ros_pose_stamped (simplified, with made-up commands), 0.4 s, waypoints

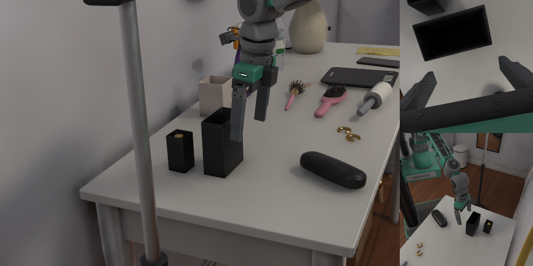R 217 -581 111, 9 -9 -99, -75 -66 0, 110. Camera 642 393 547, -28 -88 -39, -94 33 -5
pose: {position: {x: 0.2169, y: -0.5811, z: 0.1114}, orientation: {x: 0.909, y: -0.412, z: 0.058, w: 0.025}}
gripper: {position: 0.1100}

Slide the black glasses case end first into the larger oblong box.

pose: {position: {x: 0.1139, y: -0.5498, z: 0.0960}, orientation: {x: 0.833, y: -0.551, z: -0.037, w: -0.029}}
gripper: {position: 0.1070}
